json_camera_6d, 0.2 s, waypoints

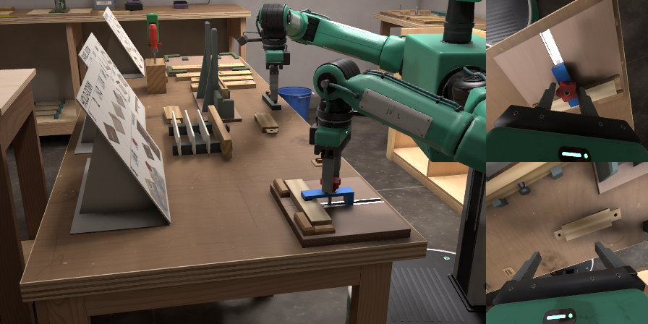R 89 -207 1585, 1 93 36, 3 -36 93, 110. L 177 38 1100, 0 93 36, -38 34 -86, 45. Base. Camera 503, -1 -93 -36
{"right": {"position": [0.089, -0.207, 1.585], "rotation": [-1.000, -0.004, 0.027, 0.027, -0.356, 0.934], "gripper": 0.110}, "left": {"position": [0.177, 0.038, 1.100], "rotation": [0.923, 0.138, -0.359, -0.385, 0.338, -0.859], "gripper": 0.045}, "base": [0.000, 0.000, 0.000]}

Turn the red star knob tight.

{"right": {"position": [0.089, -0.207, 1.585], "rotation": [-1.000, -0.003, 0.027, 0.027, -0.357, 0.934], "gripper": 0.110}, "left": {"position": [0.177, 0.039, 1.100], "rotation": [0.923, 0.140, -0.358, -0.385, 0.340, -0.858], "gripper": 0.052}, "base": [0.000, 0.000, 0.000]}
